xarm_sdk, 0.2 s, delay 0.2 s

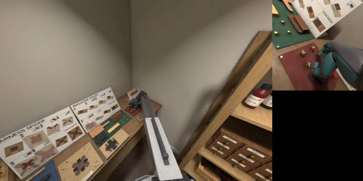R 804 -63 845, -1 0 -100, 57 82 -1, 10, tips 18 27 104, 18 69 105, 6 36 86, -8 32 78, -18 32 70. Base. Camera 39 144 1628, 79 -25 -56, -30 -95 0
arm.set_servo_cartesian([804.1, -63.1, 844.7, -179.6, -0.2, 145.3])
arm.set_gripper_position(96)
arm.move_thumb(17.6, 26.8, 104.3)
arm.move_index(17.6, 68.8, 105.2)
arm.move_middle(6.3, 35.8, 86.4)
arm.move_ring(-8.5, 31.8, 78.3)
arm.move_little(-18.1, 32.1, 70.1)
base.move(0.0, 0.0, 0.0)

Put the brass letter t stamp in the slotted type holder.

arm.set_servo_cartesian([845.7, -39.1, 850.5, -179.7, 0.3, 122.7])
arm.move_thumb(17.7, 26.6, 104.6)
arm.move_index(17.5, 69.0, 105.3)
arm.move_middle(6.1, 36.1, 86.7)
arm.move_ring(-8.5, 31.5, 77.6)
arm.move_little(-18.0, 32.5, 71.1)
